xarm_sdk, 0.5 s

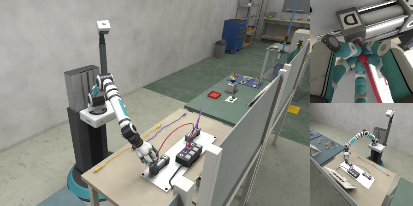R 778 -152 87, 51 31 -80, 68 42 60, 12, tips 0 -14 141, 13 -4 146, 11 10 143, -10 10 145, -11 -4 146. Base. Camera 1399 -950 1009, -55 69 -46, 77 64 3
arm.set_servo_cartesian([777.7, -152.3, 86.9, 143.4, 0.3, 121.7])
arm.set_gripper_position(65)
arm.move_thumb(0.0, -13.8, 141.2)
arm.move_index(12.8, -4.1, 146.0)
arm.move_middle(10.6, 10.2, 143.3)
arm.move_ring(-9.5, 9.8, 144.7)
arm.move_little(-11.0, -4.1, 146.2)
base.move(0.0, 0.0, 0.0)

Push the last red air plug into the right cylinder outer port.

arm.set_servo_cartesian([773.5, -152.6, 66.4, 138.4, -0.4, 121.5])
arm.set_gripper_position(0)
arm.move_thumb(0.0, -7.9, 137.3)
arm.move_index(-12.2, 3.7, 128.1)
arm.move_middle(-4.4, -5.9, 130.3)
arm.move_ring(5.5, -8.2, 128.7)
arm.move_little(15.0, 4.6, 127.2)
